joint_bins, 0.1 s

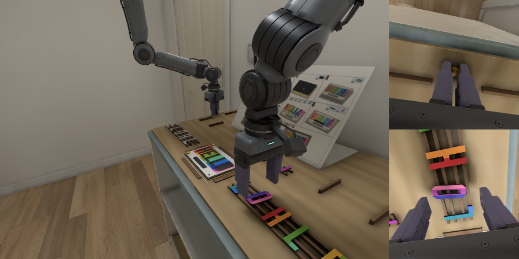R joints -34 69 -85 102 34 -28 3, -150 -384 72, 0 0 -100, -92 39 0, 74. L joints 2 12 -38 80 -36 -72 -40, 320 75 29, 0 0 -100, 92 -39 0, 11. Torso joints 757. Base. Camera -481 -520 348, 67 64 -38, 66 -75 -8

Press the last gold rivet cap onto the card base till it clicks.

128 128 128 128 128 128 128 201 122 128 128 138 127 122 132 1 128 128 128 128
